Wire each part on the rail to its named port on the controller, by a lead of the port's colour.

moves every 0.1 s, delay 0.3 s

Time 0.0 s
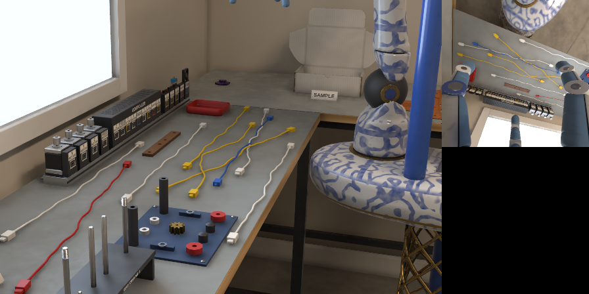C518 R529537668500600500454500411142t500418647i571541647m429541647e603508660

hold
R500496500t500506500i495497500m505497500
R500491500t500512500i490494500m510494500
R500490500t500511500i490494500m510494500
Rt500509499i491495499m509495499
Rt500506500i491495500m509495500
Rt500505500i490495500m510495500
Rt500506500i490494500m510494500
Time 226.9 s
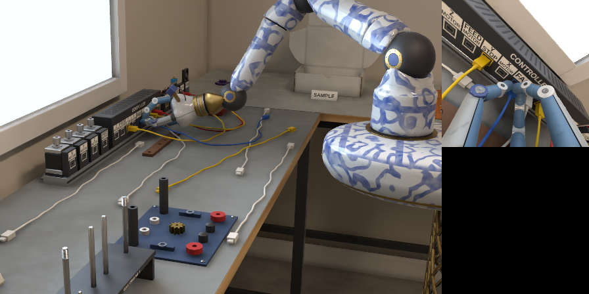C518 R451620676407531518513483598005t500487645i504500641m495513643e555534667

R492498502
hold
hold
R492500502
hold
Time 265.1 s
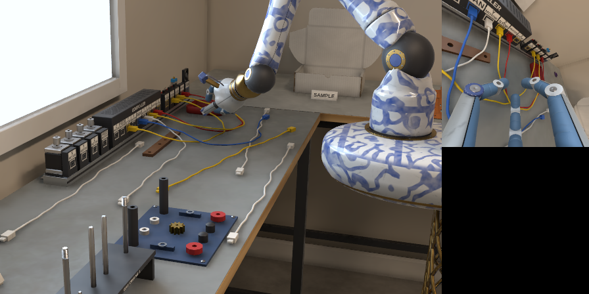C518 R497611680455547576569464563026t500479647i518510647m482511647e556507647

R529501505500520498500
R529501505500520498500
R530502505499520498500
R532504506498521499500
R534507507497521499500
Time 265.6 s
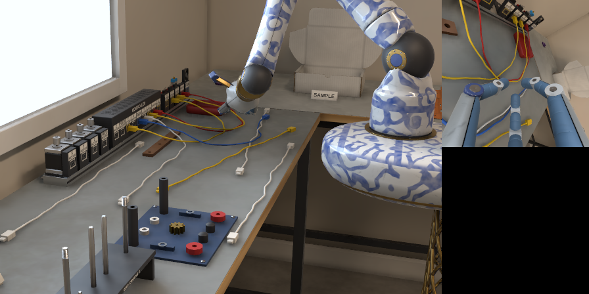C518 R513611683485548587585461536026t500479647i518510647m482511647e554508645

R536510508497520499500e504506512
R537511508496519499500e506507514
R536512509496519499500
R535512509496519499500
R528514508496519500500
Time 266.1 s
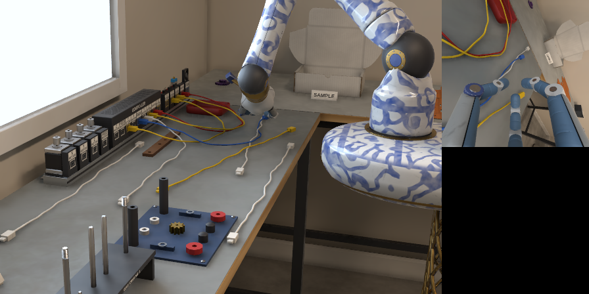C518 R532615686517551584591460506026t500479647i518510647m482511647e554509648

R520514508496517500500
R511512506497513500500
R505509504498508500500
R501505502499504500500
hold
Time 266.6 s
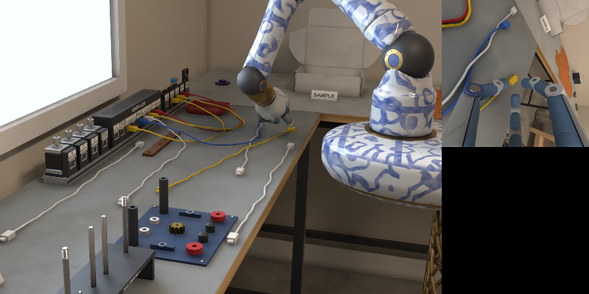C518 R547622690543557571589459479026t500479647i518510647m482511647e557513655

hold
hold
hold
R502501504500501500500
R505503508500503500500
R509506513500504500500
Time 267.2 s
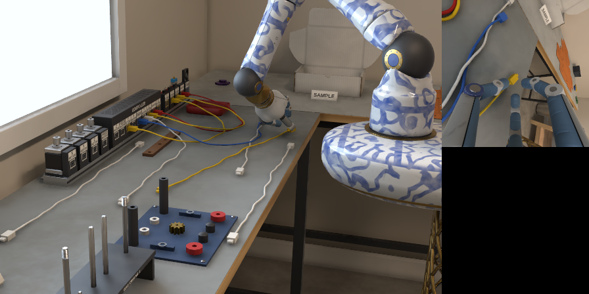C518 R548623690546558567588459475026t500479647i518510647m482511647e557516657

R510508514500505500500
R507509511e503509510
R503510506
R502509502
R501506501
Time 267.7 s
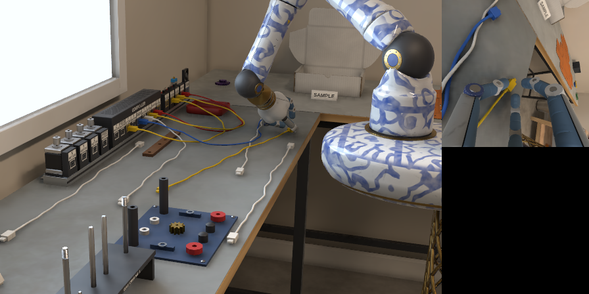C518 R552626695551557564586459470026t500479647i518510647m482511647e558518659

R501504500500501500500
hold
Rt500497501
Rt500496502m498498500
Rt500500502i497498500m501497500
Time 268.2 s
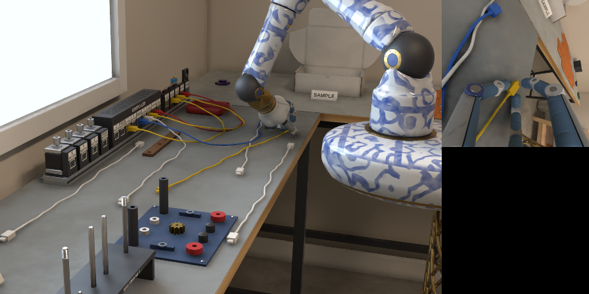C518 R552629696551557564586459468024t500481646i518510647m483512647e557521661

R501504500t500502501i496498500m503496500
R502505500t500499500i498499499m501498499
Rt500502499i493496497m505495498
R502505499t500504498i490495495m508493495
Rt500505498i490494495m509492495
R501503499t500504499
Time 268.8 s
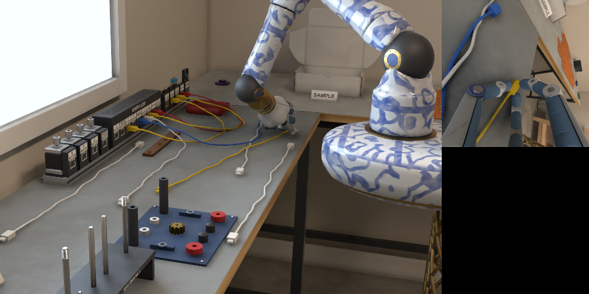C518 R552629697551557565586459468018t500484645i515508646m486510646e557521661

R501500499
R501496499i499500500m507491496
R501488499
R501480500i501501501m504492497
R501477500t500503499i504502502m500494499
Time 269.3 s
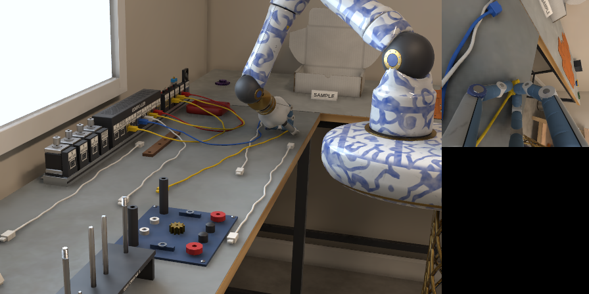C518 R552629696551557564586459468008t500485645i504502641m489510645e557521661

R500480500t500502500i505503503m499495500
R500487500500500500500t500502499
hold
Rm503496498
hold
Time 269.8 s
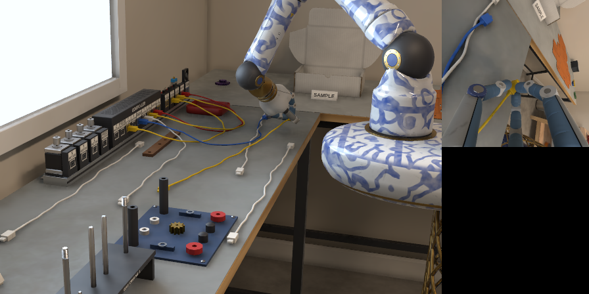C518 R552620696551557564586459469012t500484646i508505644m486509646e561514658

hold
Re497499497
Re490495486
Re484492477
Rt500504499i500499500e482492473
